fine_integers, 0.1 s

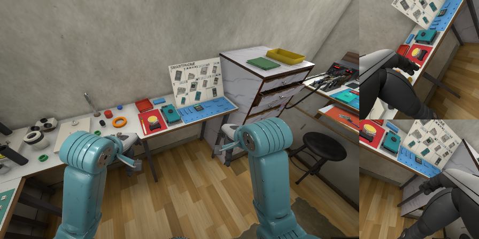R 412 -149 235, 0 0 -100, 100 0 0, 96, tips 15 -12 123, 21 106 124, 4 106 125. L 375 166 223, 0 0 -100, -100 0 0, 96, tips 15 12 123, 21 -106 124, 4 -106 125. Base. Camera 130 2 646, 72 2 -70, 3 -100 0
41188,-14873,23481,-22204,-22217,4,9600,1500,-1198,12309,2123,10560,12426,403,10630,12534,37466,16555,22345,22207,-22218,-10,9600,1514,1198,12310,2122,-10567,12424,412,-10621,12529,0,0,0

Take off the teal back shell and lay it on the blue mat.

41188,-14873,23481,-22204,-22217,4,9600,1500,-1198,12309,2123,10560,12426,403,10430,12534,37466,16555,22345,22207,-22218,-10,9600,1514,1198,12310,2122,-10567,12424,412,-10621,12529,0,0,0
